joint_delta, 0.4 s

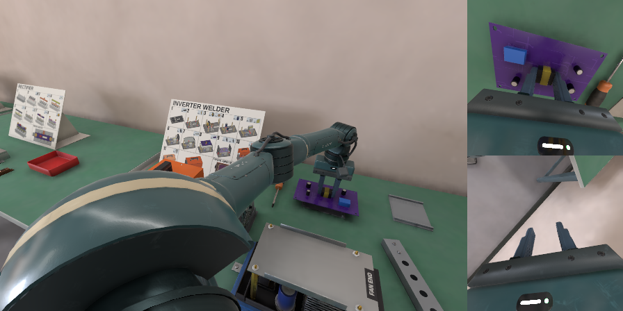R joints 112 106 -78 134 -84 96 -74, 306 -412 1070, 41 -1 -91, 89 22 40, 43. L joints 77 36 -72 28 -104 86 -149, 599 464 851, 0 0 -100, -65 76 0, 31. Torso joints 361. Base. Head 64 30. Camera 69 82 1315, 38 78 -49, 90 -43 0

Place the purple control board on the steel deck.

R500501500500500499499500 L484596507716511541615469 B500500500
